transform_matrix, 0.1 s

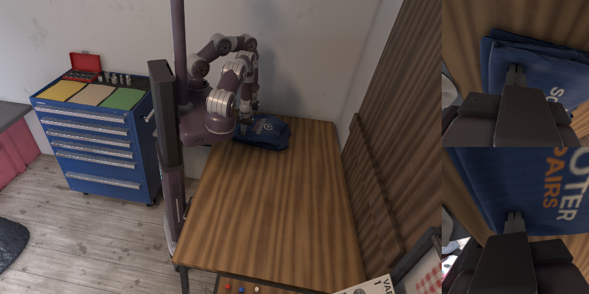R 321 113 860, 0 0 -100, 81 -58 1, 2. L 423 255 860, 1 0 -100, 81 -58 1, 3. Base. Camera -278 -1122 1865, 27 72 -64, 95 -32 3
right matrix: 0.583 0.813 0.004 0.321 0.813 -0.583 -0.004 0.113 -0.001 0.006 -1.000 0.860; gripper: 0.002
left matrix: 0.582 0.813 0.009 0.423 0.813 -0.582 0.001 0.255 0.006 0.006 -1.000 0.860; gripper: 0.003
base: 0.000 0.000 0.000

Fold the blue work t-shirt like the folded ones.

right matrix: 0.582 0.813 0.001 0.316 0.813 -0.582 -0.004 0.117 -0.003 0.003 -1.000 0.858; gripper: 0.006
left matrix: 0.582 0.813 0.004 0.417 0.813 -0.582 0.000 0.259 0.002 0.004 -1.000 0.857; gripper: 0.006
